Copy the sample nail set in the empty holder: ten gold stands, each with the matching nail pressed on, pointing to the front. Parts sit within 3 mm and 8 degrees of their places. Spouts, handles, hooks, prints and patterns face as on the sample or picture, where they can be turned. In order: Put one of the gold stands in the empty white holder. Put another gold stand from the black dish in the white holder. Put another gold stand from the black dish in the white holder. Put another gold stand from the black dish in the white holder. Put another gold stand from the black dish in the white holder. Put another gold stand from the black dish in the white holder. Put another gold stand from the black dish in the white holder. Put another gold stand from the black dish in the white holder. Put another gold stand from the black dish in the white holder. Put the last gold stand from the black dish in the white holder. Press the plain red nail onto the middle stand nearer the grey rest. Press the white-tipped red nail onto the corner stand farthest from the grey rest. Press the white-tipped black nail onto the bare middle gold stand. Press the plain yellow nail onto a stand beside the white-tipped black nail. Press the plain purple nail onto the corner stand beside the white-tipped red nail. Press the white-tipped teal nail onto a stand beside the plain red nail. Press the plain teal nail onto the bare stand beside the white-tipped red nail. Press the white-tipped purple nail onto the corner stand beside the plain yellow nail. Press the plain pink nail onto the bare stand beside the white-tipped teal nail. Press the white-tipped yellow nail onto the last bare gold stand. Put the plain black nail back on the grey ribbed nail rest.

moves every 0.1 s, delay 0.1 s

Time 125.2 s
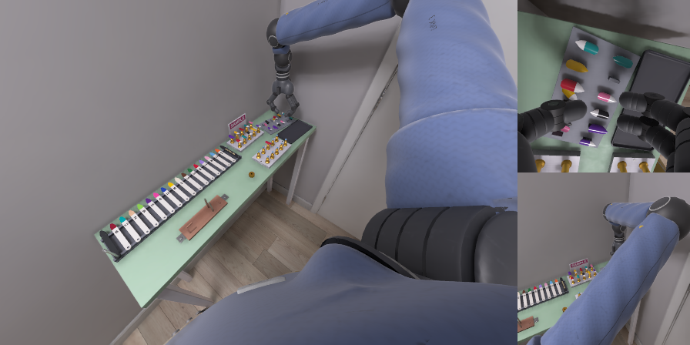C550 R535624462508599492586489451034t500469658i515525660m485526660e594501388

R476499501500494505500t500506500m500496500
R479498501499495505500t500503500i500500499m500499500
R484498501499496504500t500505498i500497498m500497498
R488498500500497503500t500501500i500499500m500499500
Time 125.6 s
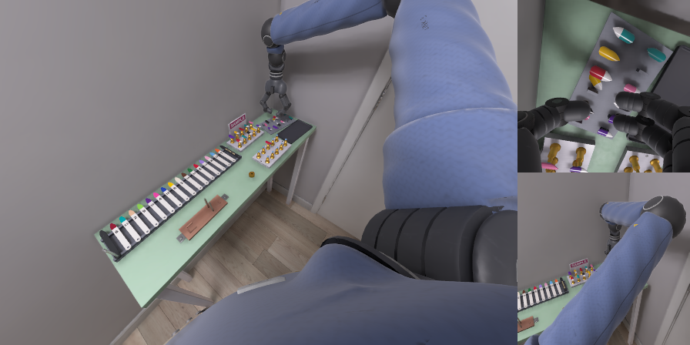C550 R526624463502600491590494458027t500473658i515523659m485522660e590501389

R492499499500498502500t500502499i500497500m500497499e499511504
R496503498t500502501i500500501m500500501e501515505
R499507499t500502500i500499500m500499500e501516505
R500510499t500502501i500501501m500501501
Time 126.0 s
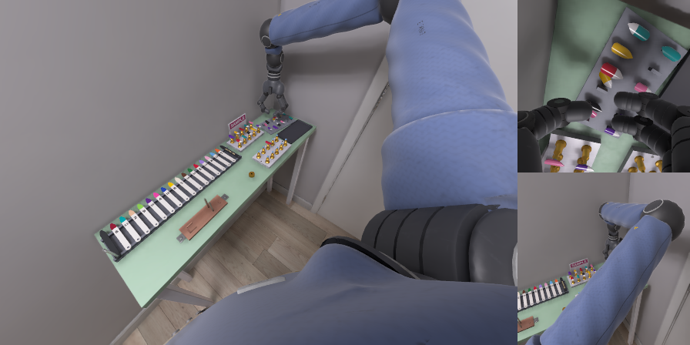C550 R524627463500600491591496459022t500476658i515521659m485521660e591505390

R500512498m500501500
R500510498
R500506499
R499502499
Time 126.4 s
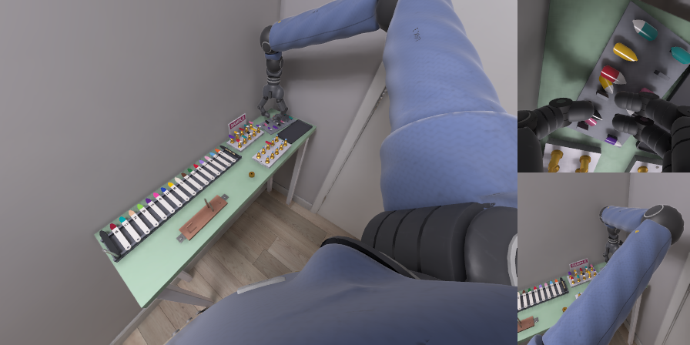C550 R524631463500600491591496459022t500477659i515522660m485522660e591508391

R499500499
hold
hold
R500496498t500498500i500502500m500502500
R500493499500501500500
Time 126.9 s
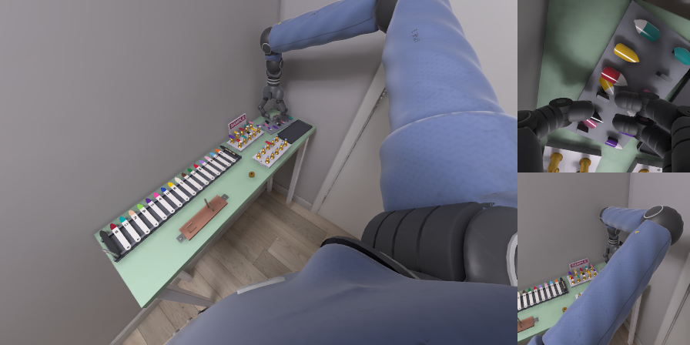C550 R524631463500600491591496459023t500477659i515522660m485522660e591508391

R500492499500506500500
R500493499501513500500
R501494500501523501500
R502494501501530501500
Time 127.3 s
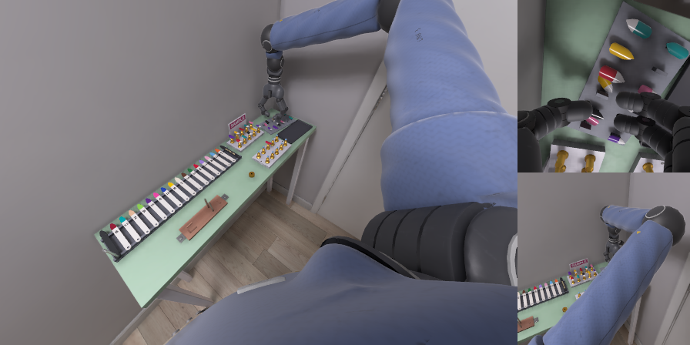C550 R524629463499600491584497447026t500475659i515523660m485524660e595509390

R503495502501533501500
R502496502500533501500e512511499
R503496502500534500500e510510499
R502497502501533500500e510510499
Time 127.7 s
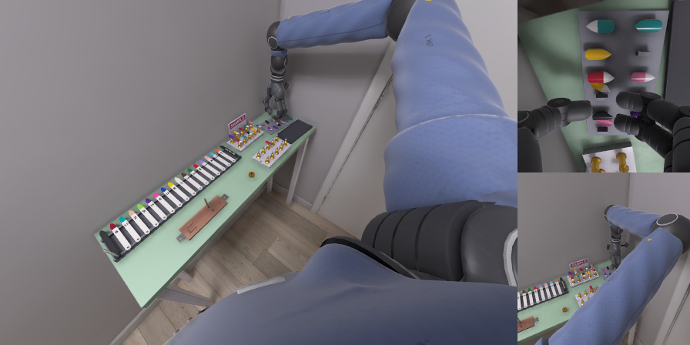C550 R525628465494600494548498412026t500475659i515524660m485524660e601513389

R502498502501533500500
R503498503501534500500
R503498503501534500500
R503499503501534500500
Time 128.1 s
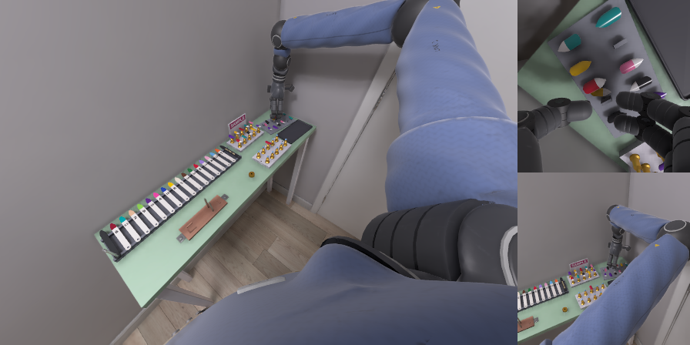C550 R526627467492600499498499400026t500475659i515524660m485524660e606517388

R503500502501534499500
R502499502501533499500e499506502
R501498503501533499500
R502499503501533499500e497505502
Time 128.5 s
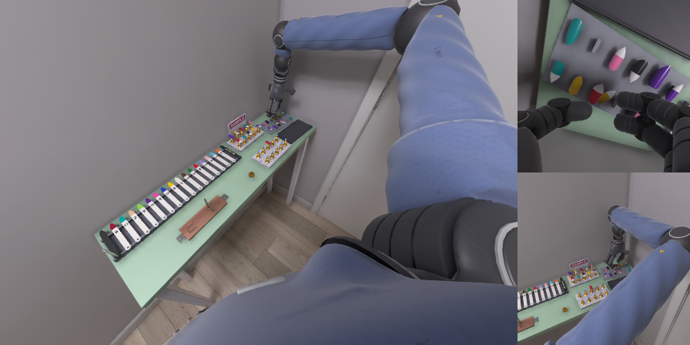C550 R527628468494600504449501414026t500475659i515524660m485524660e608520388

R502501502501534499500e493497502
R502501502501534499500
R502499503501533499500e491502504
R502501503500533499500e487497504
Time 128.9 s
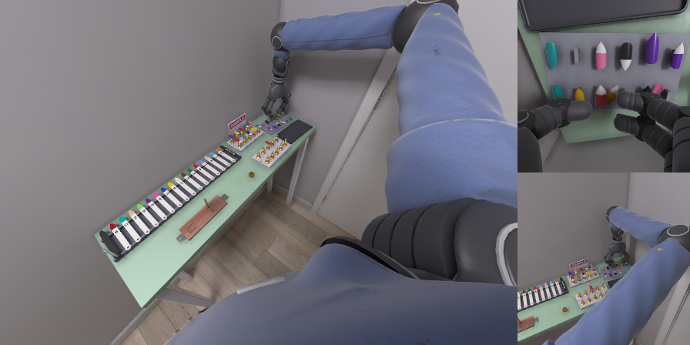C550 R529629471499600508410503456026t500475659i515524660m485524660e606519389

R501501502500534499500e484495505
R501501502500534499500
R501502502500533499500
R502503501500532498500e484504506
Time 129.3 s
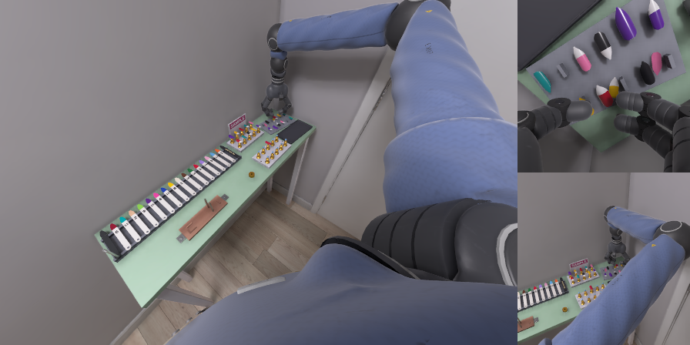C550 R530630472504600507400504500026t500475659i515524660m485524660e601519391

R501503500500526499500e482495505
R499502499500518499500
R499500499500509500500
R500500499
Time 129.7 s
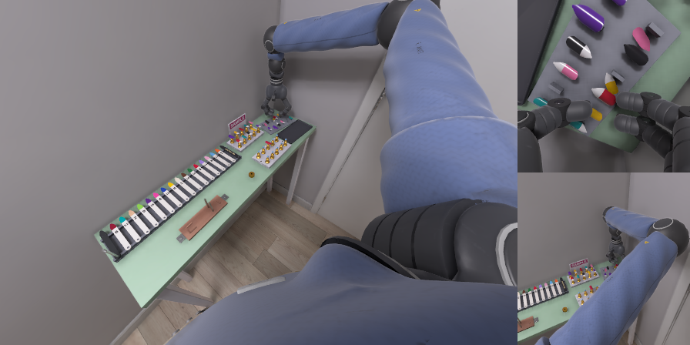C550 R530632472507600504406505534026t500475659i515524660m485524660e597517392

hold
hold
R499500498
R498503498
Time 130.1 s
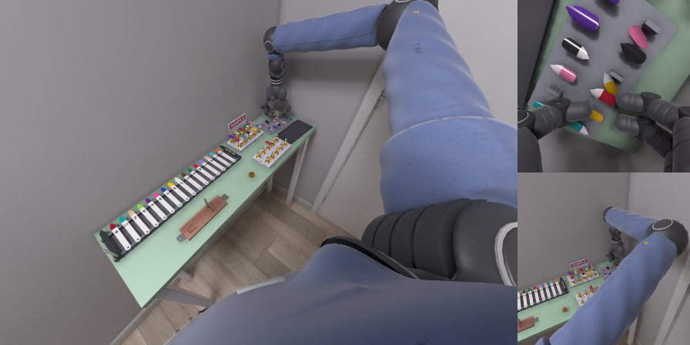C550 R530632472507600504406505534026t500475659i515524660m485524660e597518392

R498506498
R499506498
hold
R500499499
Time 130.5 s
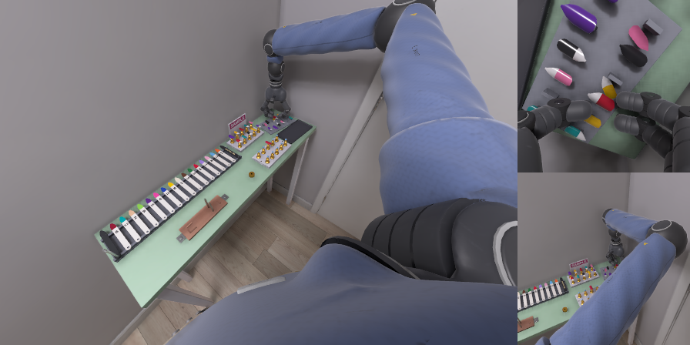C550 R530635472507600504406505534026t500475659i515524660m485524660e597519392

hold
hold
R499498499500496500500t500505500i500496500m500496500
R499498499500492500500t500506500i500495500m500495500
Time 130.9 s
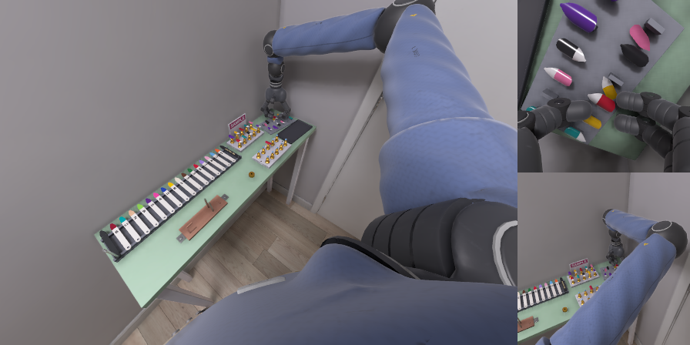C550 R530635472507600504405505532025t500476659i515523660m485523660e597519392

R499498498500491500500i500495500m500495500
R499498498500491499500t500504500i500495500m500495500e495498501
R499498499500491499500i500495500m500495500
R499498499500492500500t500503500i500495500m500495500
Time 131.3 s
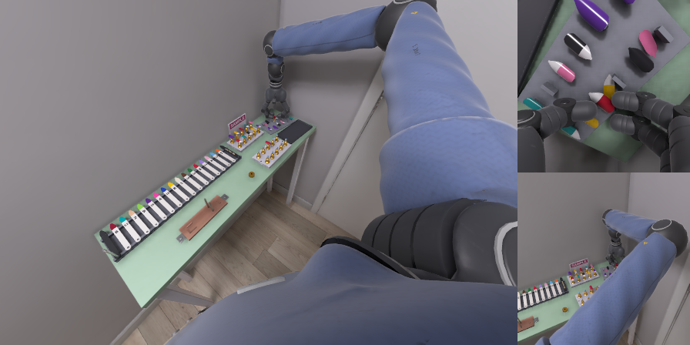C550 R529635472507600505402506519013t500482659i515517660m485517660e596518392

R499498499501495500500t500503500i500495500m500495500
R499498499501498500500t500504500i500495500m500495500
R500498499500499500500t500498500i500500499m500495500
R500498499i500501499m500495500
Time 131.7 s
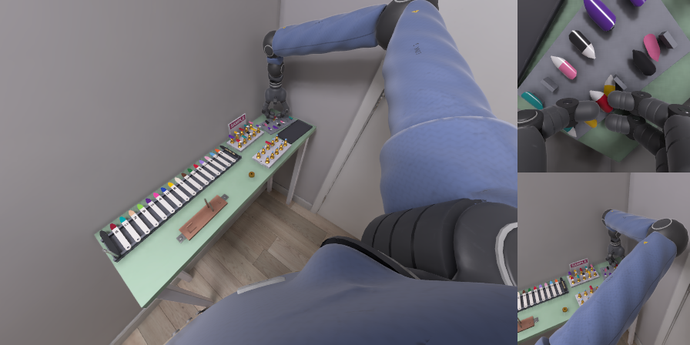C550 R529635472506600506401506514006t500484659i515513661m485511660e597517392

R500495498t500500499i500499499m500500499
R499492498t500503499i500498500m500501500
R499493499t500504500i500497500m500497500
Rt500505500i500495500
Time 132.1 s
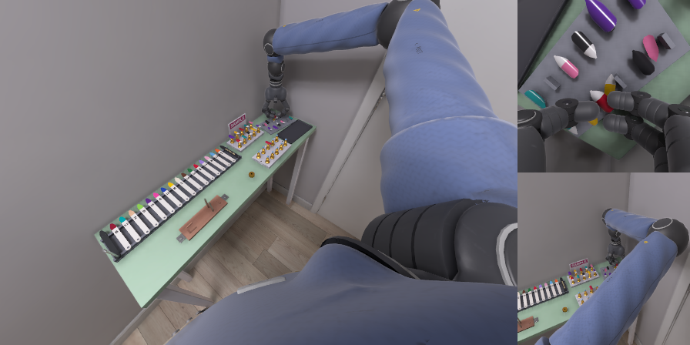C550 R529633472506600506401506513004t500485658i515512660m485510660e597517392

R500498499t500505500i500495500
Rt500501500i500500499m500500499
R500497498t500501498i500499498
R499491497500499501500t500502498i500498498m500500499
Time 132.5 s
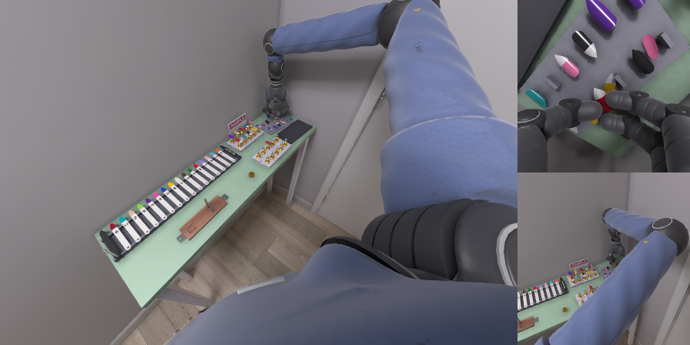C550 R529633472506600506401506513000t500486659i515512660m485507659e597516391

R499485494500498501500
R497483484500496500500i500496499m500498500
R495485472499494500500e512493494
R493488460499494501500e518493492
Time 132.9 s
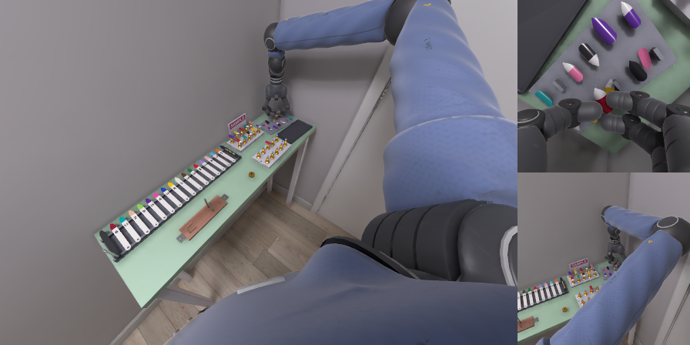C550 R528627466505600506400505508000t500487658i515512661m485506659e602513389

R492491451499494501500e522497491
R491493447499494501500e521499491
R491496447498494501500e518499492
R490496447498494501500e516500493
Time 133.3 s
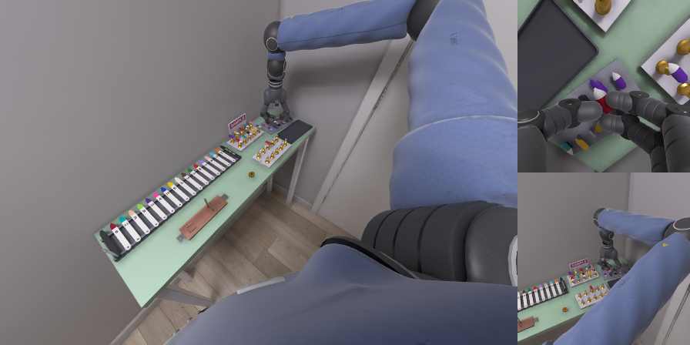C550 R525625444503600506400503498000t500487658i515512661m485505659e612511385

R490495447498494501500e516501493
R490495448498494501500e513501494
R491495447498494501500e511498494
R491495446498494501500e507486492
